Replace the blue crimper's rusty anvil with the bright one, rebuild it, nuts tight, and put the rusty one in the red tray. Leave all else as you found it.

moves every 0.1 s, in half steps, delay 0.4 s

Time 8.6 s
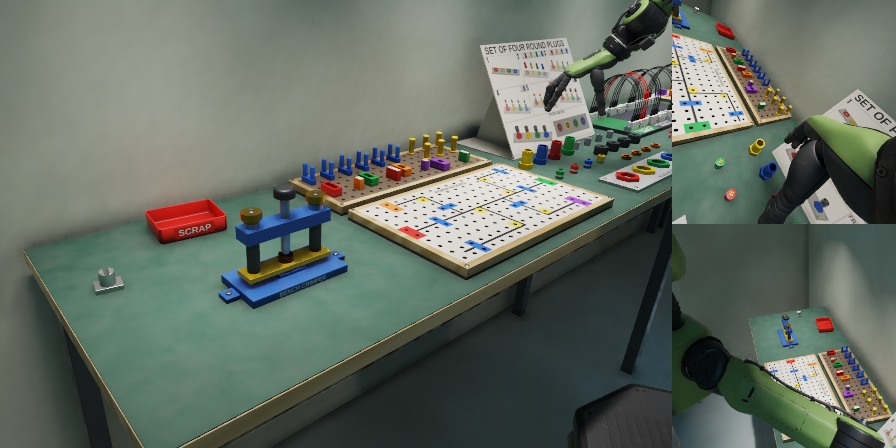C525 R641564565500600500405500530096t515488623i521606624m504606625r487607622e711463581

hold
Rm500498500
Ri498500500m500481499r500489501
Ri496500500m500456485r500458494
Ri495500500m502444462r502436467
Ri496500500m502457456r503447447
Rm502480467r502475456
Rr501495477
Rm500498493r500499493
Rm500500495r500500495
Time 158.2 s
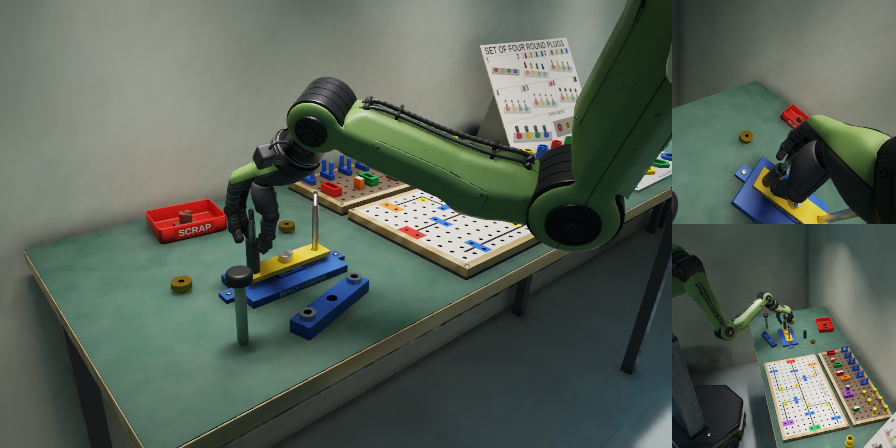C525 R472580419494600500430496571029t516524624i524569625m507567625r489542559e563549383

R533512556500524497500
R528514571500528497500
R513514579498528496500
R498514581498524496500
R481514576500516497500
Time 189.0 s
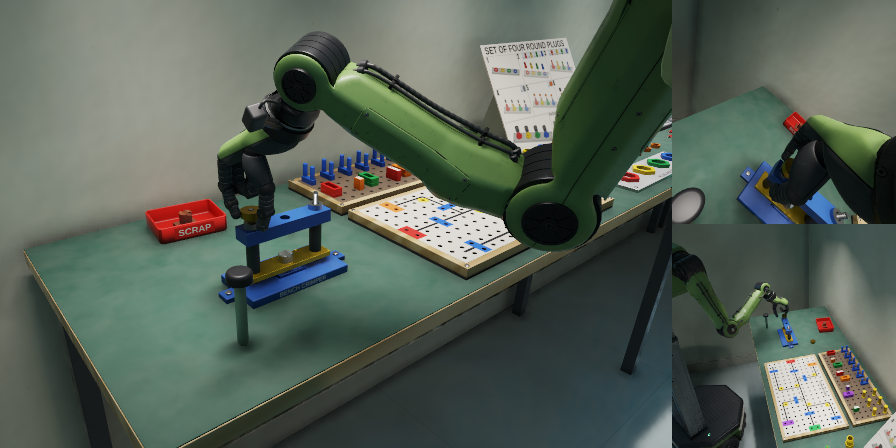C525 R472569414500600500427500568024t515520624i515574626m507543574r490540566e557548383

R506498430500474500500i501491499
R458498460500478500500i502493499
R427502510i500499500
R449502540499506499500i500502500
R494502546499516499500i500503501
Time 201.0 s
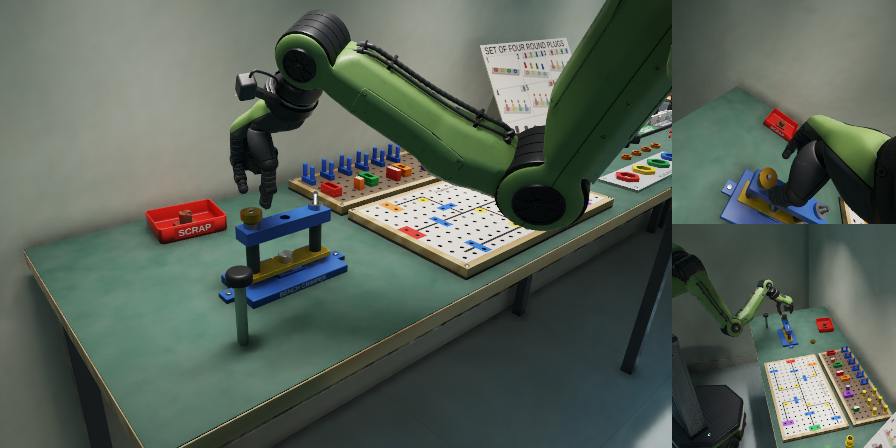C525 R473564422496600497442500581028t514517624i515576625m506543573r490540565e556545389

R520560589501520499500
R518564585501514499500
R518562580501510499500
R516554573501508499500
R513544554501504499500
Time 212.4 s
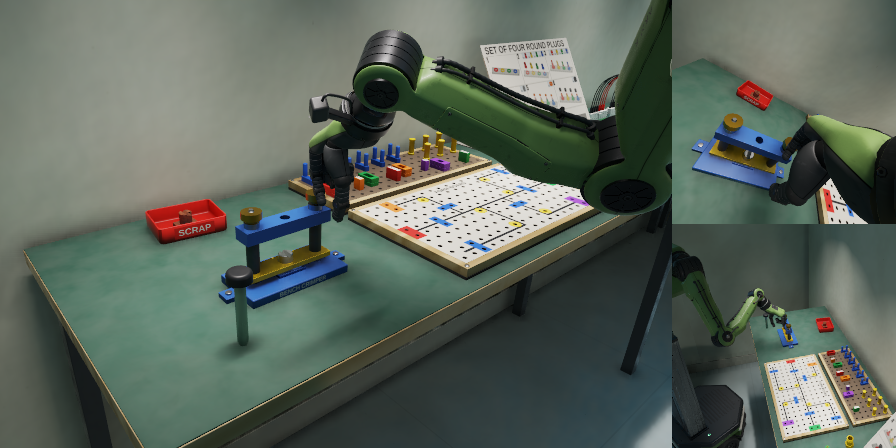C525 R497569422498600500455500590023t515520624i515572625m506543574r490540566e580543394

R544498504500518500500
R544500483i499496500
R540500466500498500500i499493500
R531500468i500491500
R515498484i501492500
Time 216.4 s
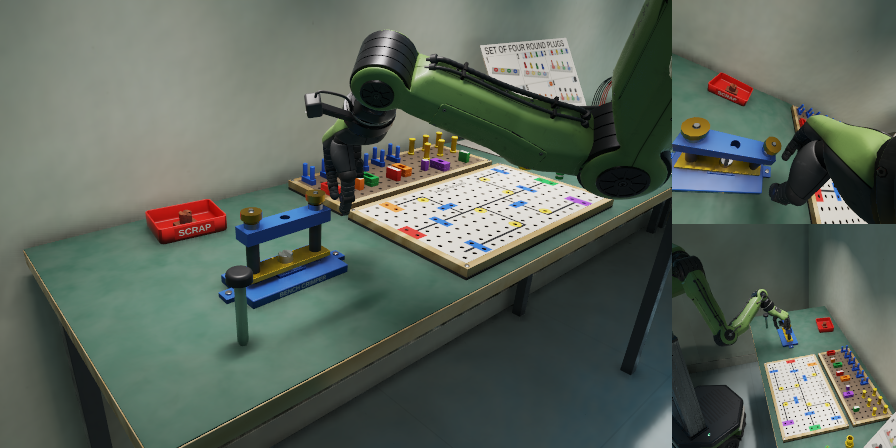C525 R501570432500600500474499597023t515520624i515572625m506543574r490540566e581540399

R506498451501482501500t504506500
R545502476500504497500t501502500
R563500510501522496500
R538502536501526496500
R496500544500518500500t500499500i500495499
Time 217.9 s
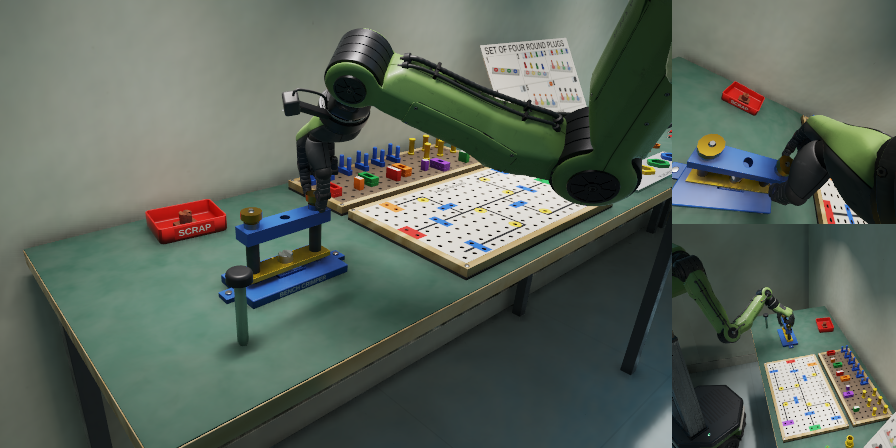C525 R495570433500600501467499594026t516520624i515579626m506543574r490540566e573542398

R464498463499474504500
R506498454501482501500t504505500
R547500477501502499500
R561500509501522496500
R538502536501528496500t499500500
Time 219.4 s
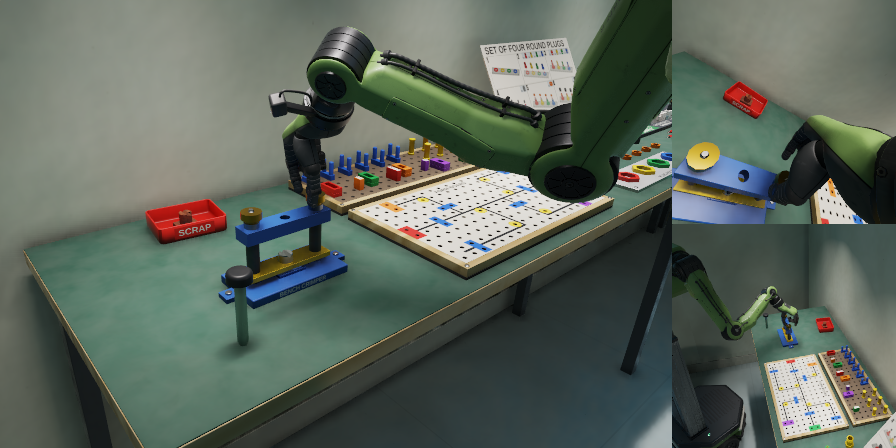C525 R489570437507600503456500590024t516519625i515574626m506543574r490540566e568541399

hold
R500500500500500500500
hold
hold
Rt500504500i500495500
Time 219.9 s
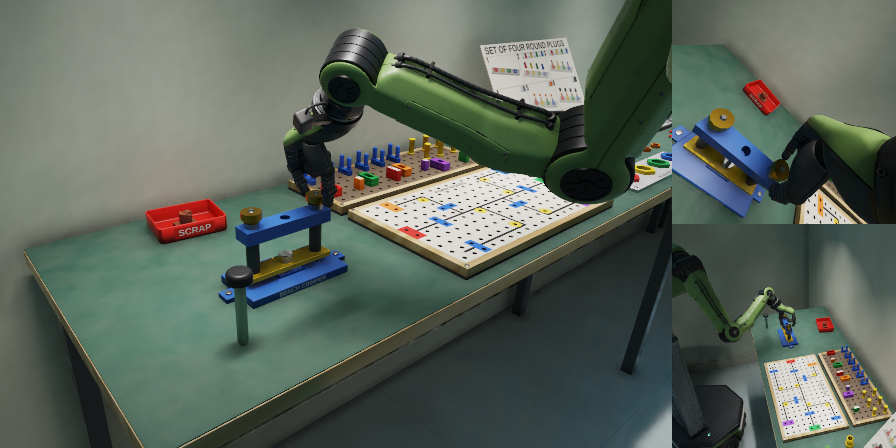C525 R493570435516598513437500577024t515520625i515574626m506543574r490540566e572542398

R500502500t500505500
Rt500505500i500494500
Rt500505500i500494500
Rt500505500i500494500
Ri500499500
Rt500504499i500494498
R500500500500502500500t501513496i502485495m500500497r500500498
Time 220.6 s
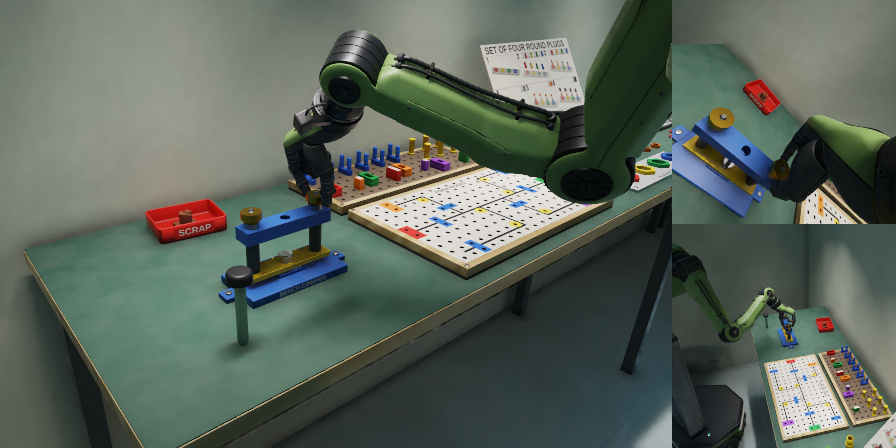C525 R493570436516598513437500577016t515525625i515569626m506543574r490540566e572542398

R500500500496510504500t502521493i503477492r500500497
R500498500495520509500t502522493i504477492m500500497
R501498501494524510500t502522493i504477492m500500497r500500497
R501498501494524510500m500500497r500500497
R503498500494524510500t502515496i501484496m500500497
R503498500494524513500t503509498i500490498m500500497r500500497
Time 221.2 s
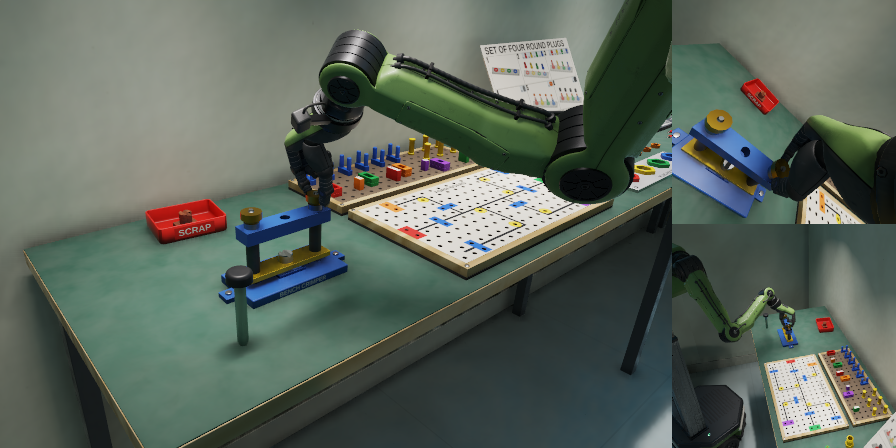C525 R493570436515598511441500581012t515528624i515566625m506543572r490540564e572542398

R503498500494524513500m500500497
R504498501494524513500t504510498m500500497r500501497
R504500501495524514500t504512497i502487496m500500497
R503500500497520513500t503510498i501490497r500501498
R501500499498512509500t503512497i501488496m500501498r500501499
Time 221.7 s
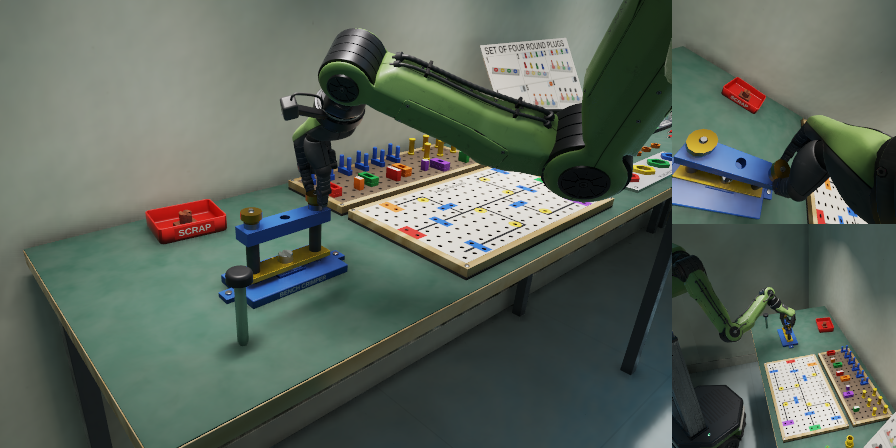C525 R493570436505600502461500592012t513527624i515566626m506544567r490540560e571541399

Rt504515496i502486496
Rt504517495i503483495r500501499
Rt504519494i503481494
Rt504516496i503483495
R500498500t503509498i501490497m500501499
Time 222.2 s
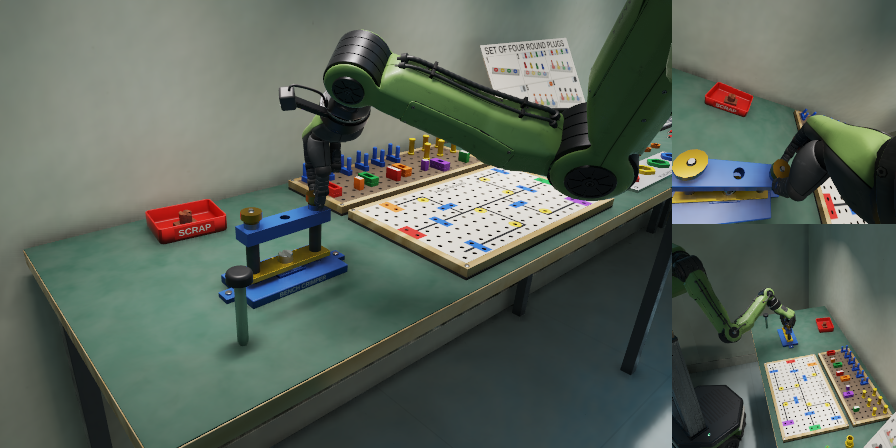C525 R493570436495600499477500597012t514528624i515566625m506544564r490542557e573541399

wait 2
Rt503511497i501489497
Rt503513496i502487496
Rt503516496i502484496
Rt504518495i503482495
Rt504520494i503480494
Rt504522493i503478492
R500498497t502511497i501489497
R500496497t499500500i500501500
Rt500498500i500502500
Rt500497500i500503500
Rt500496500i500503500
Rt500492500i500507500m500499503r500499502
R500492500500502500500t500491500i500509500m500498507r500499505
R500480500500506500500t501493500m500498508r500499506
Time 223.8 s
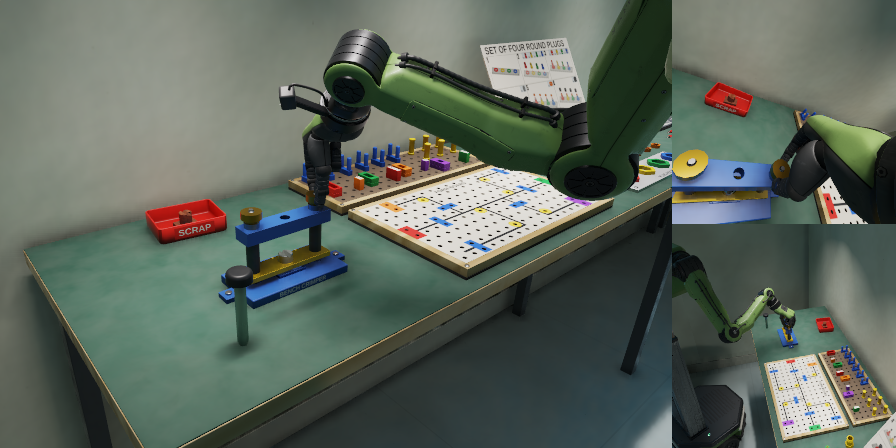C525 R493570436495600499477500597015t514527624i515567626m506546562r490543556e573541399

R499474499m500499507r500499506
R497472492i500501500m500500505r500499505
R492480482499492499500m500500504r500499504
R487496470500480497500
R483504459501472499500
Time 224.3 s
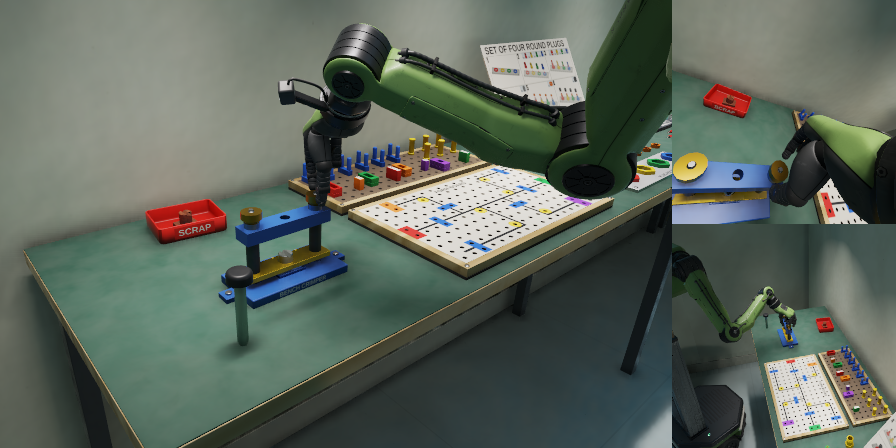C525 R493568435495600499479500598028t514517624i515577626m506543568r490542560e572541400

R479506452500468500500
R477504448501466499500
R475502443500466497500
R474502442500466497500
R472502441500464500500
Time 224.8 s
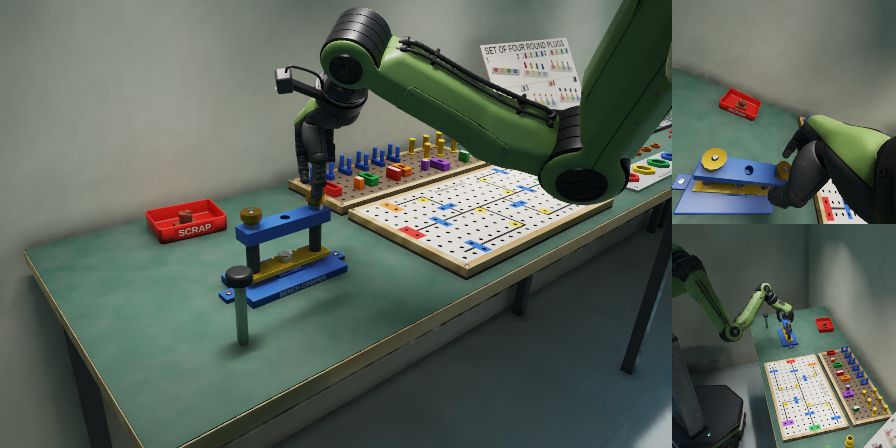C525 R491564429496600499467500594030t515516624i515578626m506543574r490540566e570542397

R474504439500466500500
R475506438501466499500
R472508438501464499500
R473512436501466499500
R473514436500466500500
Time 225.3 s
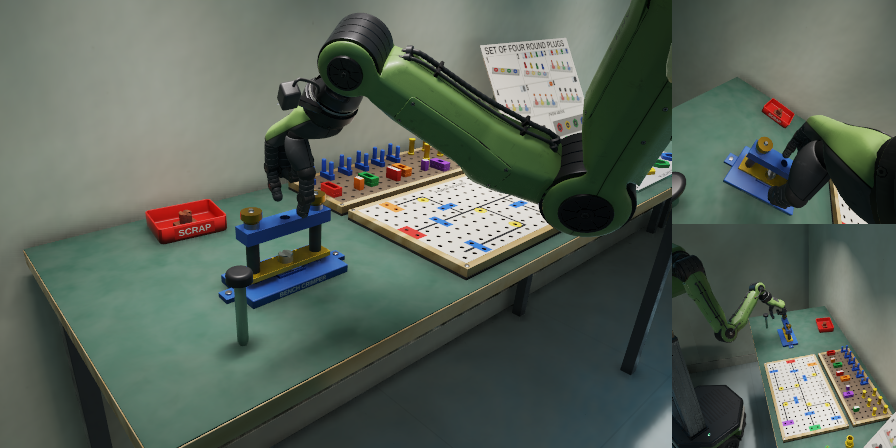C525 R484565415498600499438500579030t515516624i515578626m506543574r490540566e567548387

R473514436501466499500
R477512445500472500500
R482510457500480500500
R488506474500486500500
hold
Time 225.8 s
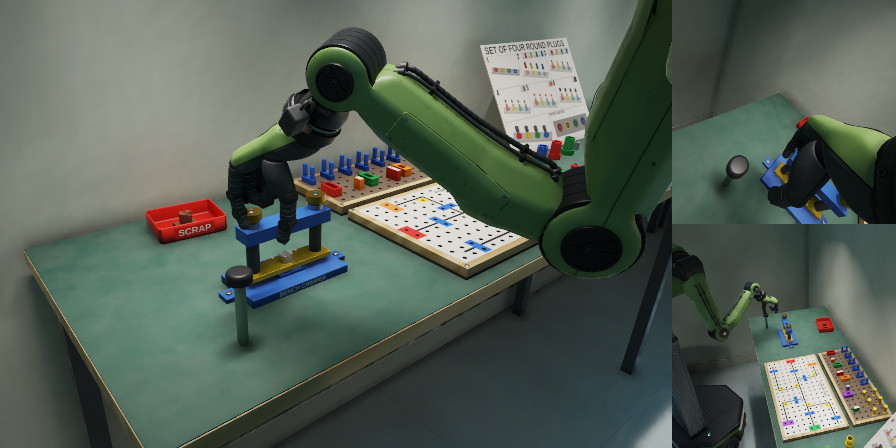C525 R477567398500600499416500555030t515516624i515578626m506543574r490540566e563552372

hold
hold
hold
hold
R497512492500496500500t500505500i500494500
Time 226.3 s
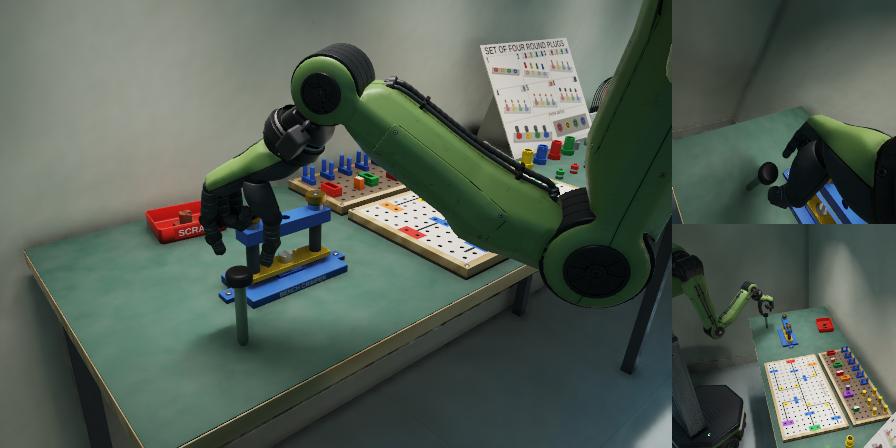C525 R473569389500600500408500539030t515516624i515578626m506543574r490540566e559553363

R493524486500494500500
R495526490500496500500t500505500i500494500
R498522496t500504500i500493500
R501514499t500504500i500493500
Ri500493499
Rt500504500i501493499
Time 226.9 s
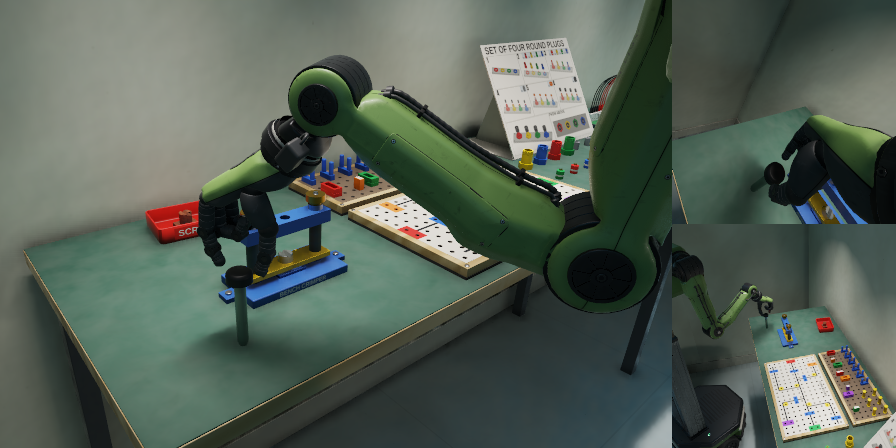C525 R472573387500600500407500537023t515520624i515573626m506543574r490540566e560553361

Rt500504500i501494500
Rt500504499i500495499
Rt501510498i501491497m500500497r500500498
Rt501515496i502486495r500500497
R499498499i502487496m500500497
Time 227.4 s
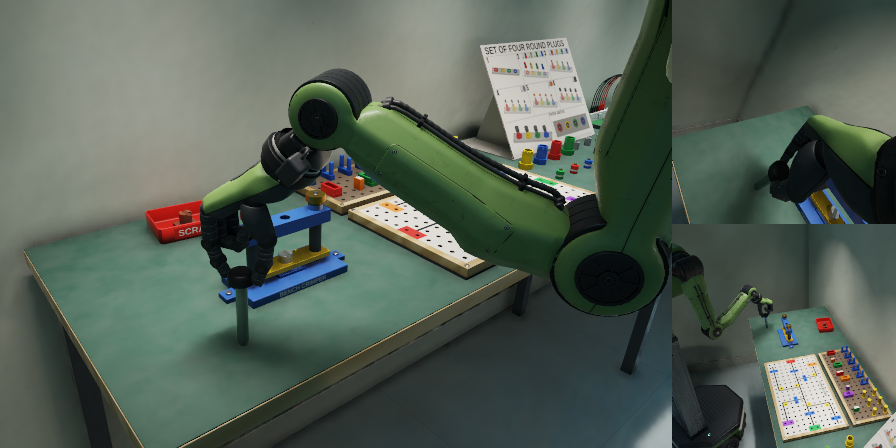C525 R473575387500600500407500537016t515523625i515565625m507543574r490540566e561553360

R500486500t501515496i502486496m500500497r500500497
R499472504500502500500m500500497r500500497
R503462518500508500500m500500497
R509456535500516500500t501514497m500500497r500500497
R513450552500524500500
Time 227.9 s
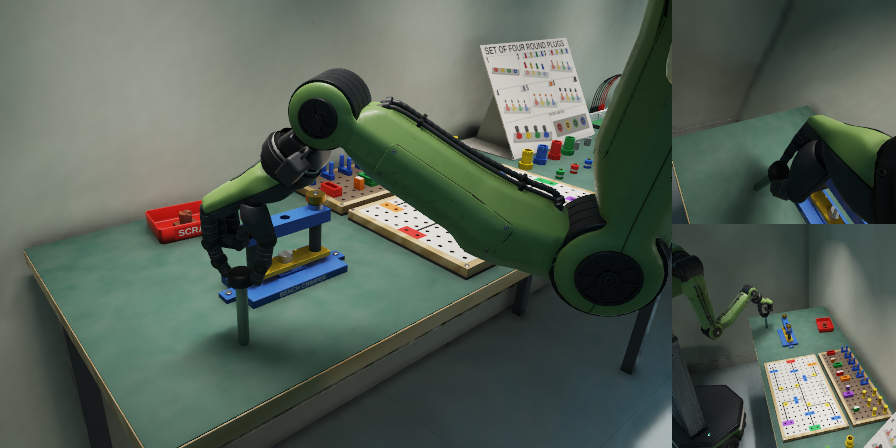C525 R473575387500600500407500537014t515525624i515564625m507543571r490540563e561553360

R517448563500532500500m500500497r500501497
R517446568500536500500
R517448568500536500500m500500497
R517452566501534499500m500501498r500501499
R517456563501534499500
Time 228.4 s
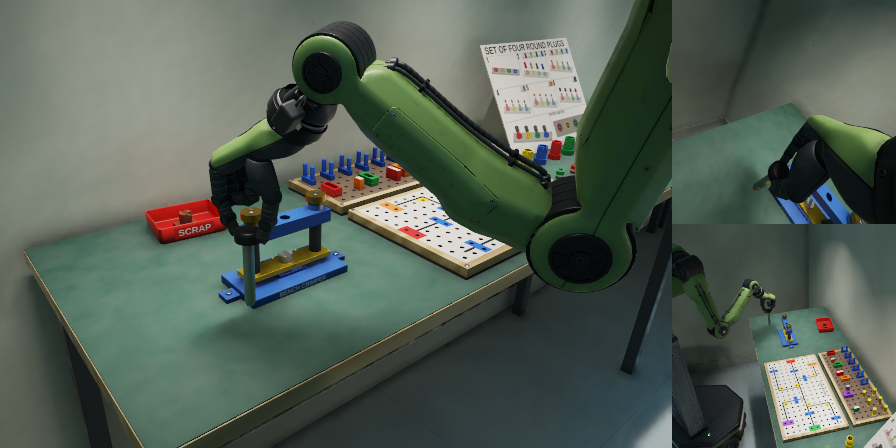C525 R475563395500600500413500550014t515525624i515564625m507544567r490540559e558552368

R515466564500536500500
R515476564500536500500m500501499r499501499
R516484560501532499500
R516492551501526499500
R511502536500518500500
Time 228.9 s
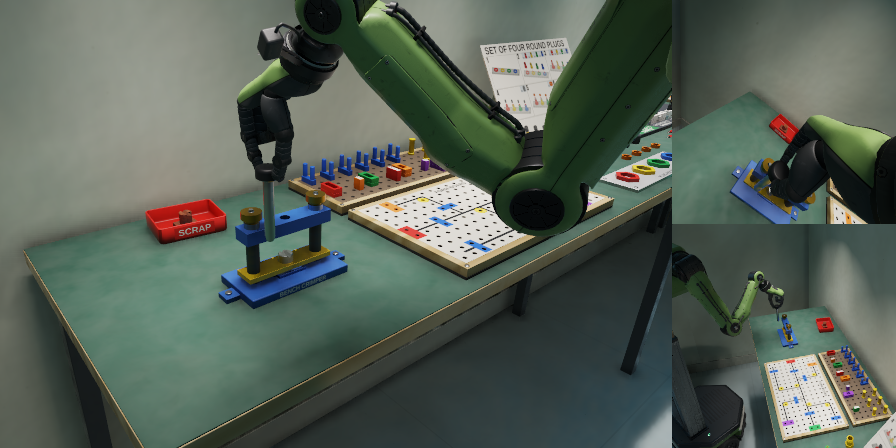C525 R479551413500600500435500576014t515525624i515564625m507544563r490542557e555546387

R507508522500510500500
hold
R501502501
R500500500
hold
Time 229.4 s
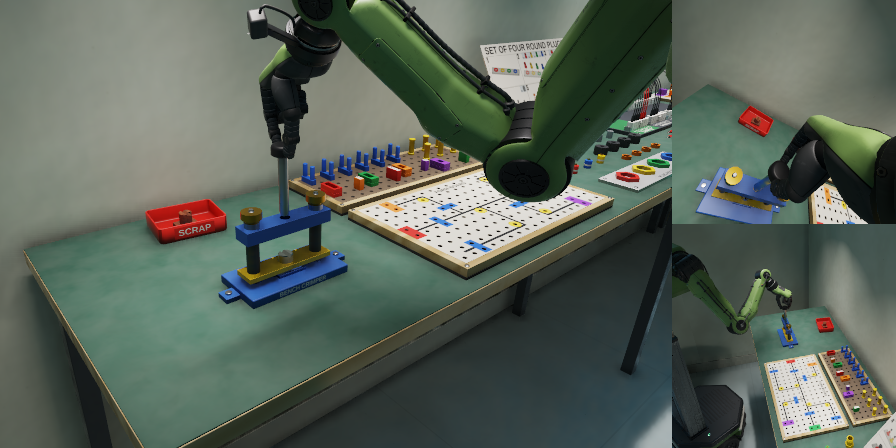C525 R482549426500600500455500589015t515525624i515564625m507545563r489543556e555541397

R500498500500500500500
hold
hold
R500500503499506501500
R500504506496512502500
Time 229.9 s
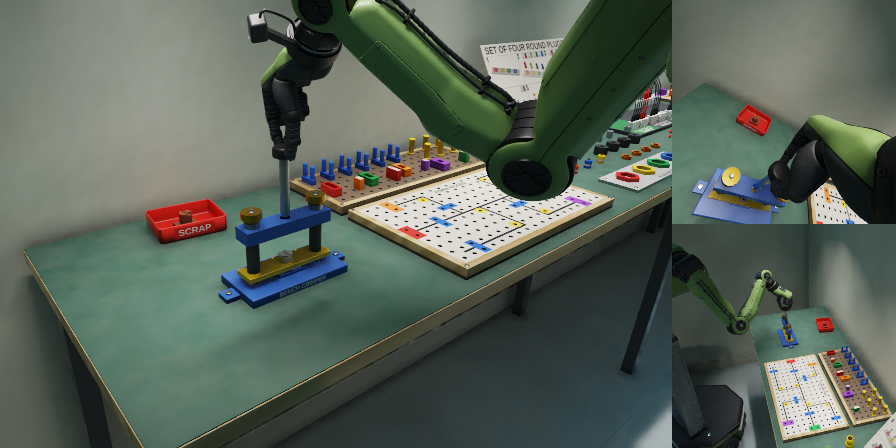C525 R482549427500600500456500590015t515525624i515564625m507545563r489543556e556541398

R502510504
R500516500499500501500
R501528499500496500500
R501542499500494500500
R500548500500492500500
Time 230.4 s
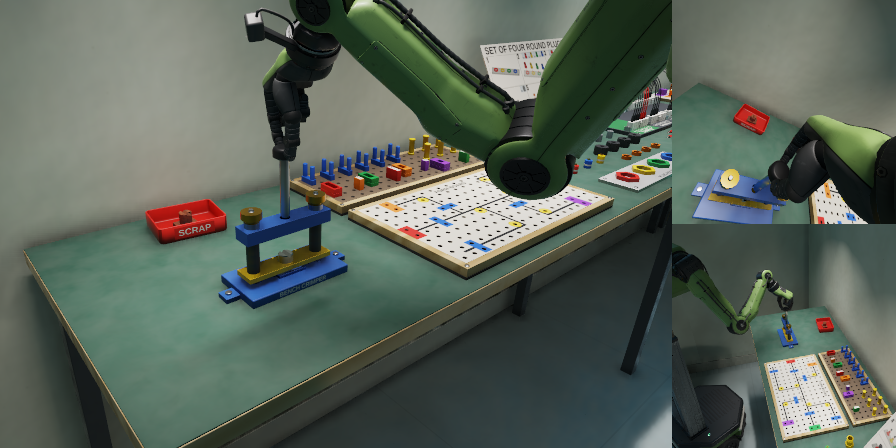C525 R482550428499600498460502592015t515525624i515564625m507545563r489543556e555541398

R499546499500492500500
R499536499
R500524500500496503500
hold
R501502499500500500500
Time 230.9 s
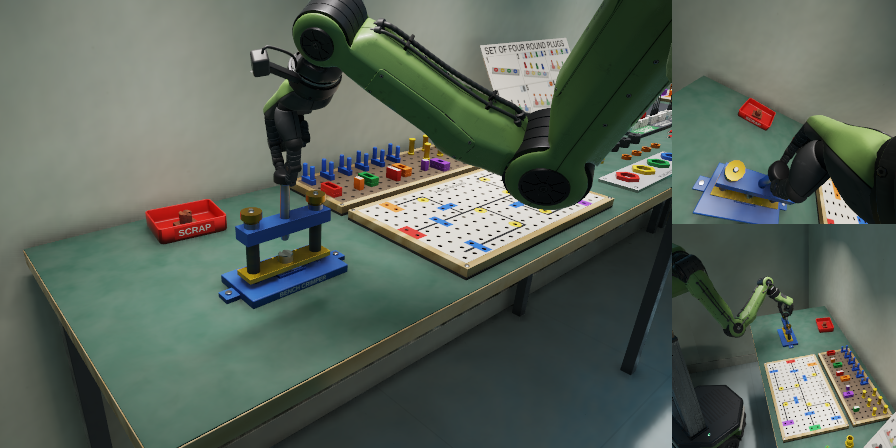C525 R483560428500600498456502590015t515525624i515564625m507545563r489543556e560543396

hold
hold
R500502500t501511497i502489497
Rt500504499i500496499
Rt500499500i500501500
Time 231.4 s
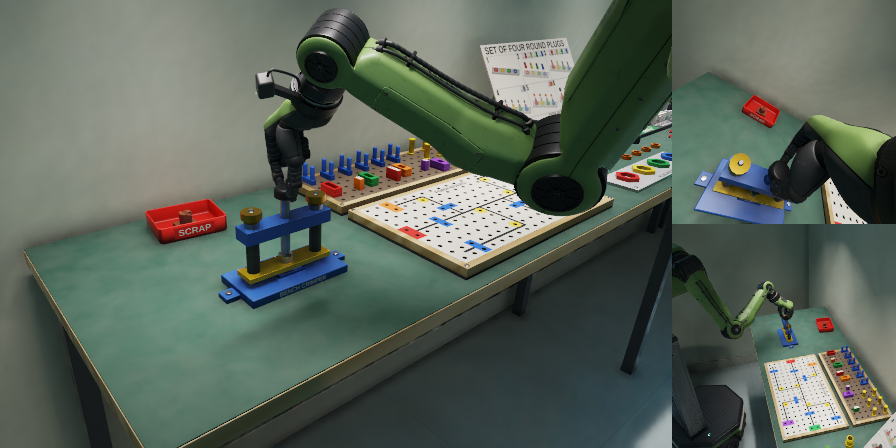C525 R483565428499600498454501589015t515525624i515564625m507545563r489543556e563544394

Rt500498500i500502500
R499502501t500497500i500503500
Rt500496500i500504500
Rt500488500i500514500m500499505r500498504
Rt500485500i500518500m500498507r500499505
R501486499500502500500t500489500m499499508r500500506
R501474499t500495500m499500506r501499506
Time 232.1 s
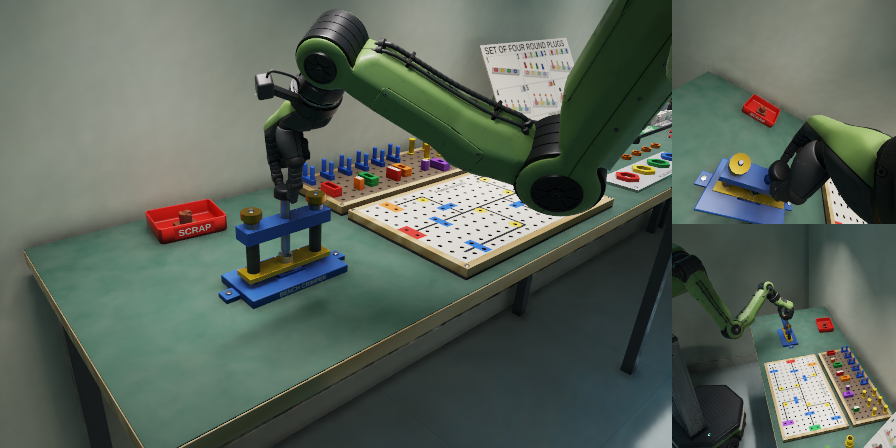C525 R482565428499600498454502589019t515522624i515567625m507545563r489543556e563544394

R505468494500504500500m500500505
R512468487m500500503r501498504
R523474475m500500502
R536482462500498500500r500500501
R548486449500494500500
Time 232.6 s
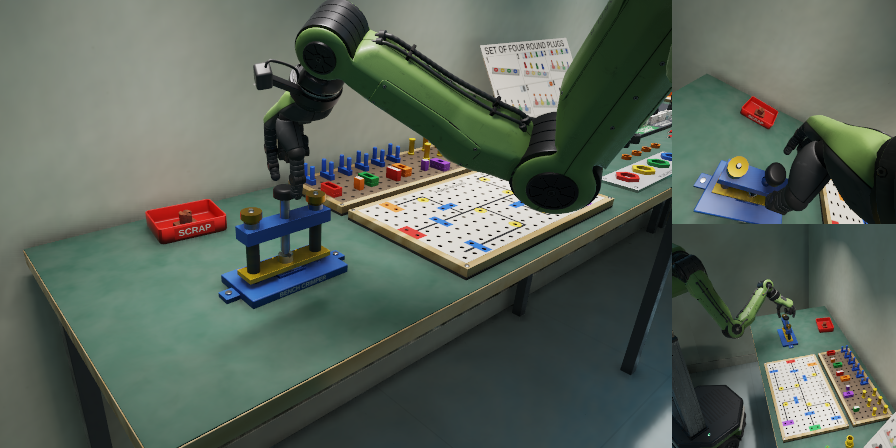C525 R483561428499600498455501589041t515508624i515585625m506544572r490541563e562543395

R556488440500492500500
R554490441499492499500
R545492449499490499500
R532494461499492499500
R523496475499494499500
